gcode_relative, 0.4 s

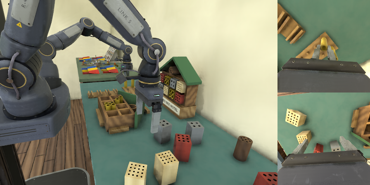R 423 -346 937, 0 0 -100, -1 100 0, 110. L 582 383 865, 0 0 -100, 70 71 0, 23. Base. Camera 223 -758 1201, 36 87 -35, 93 -36 4

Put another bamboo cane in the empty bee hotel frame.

T2 G91 G1 X-1.1 Y-4.2 Z49.7 A0.0 B0.0 C0.0 S13.1
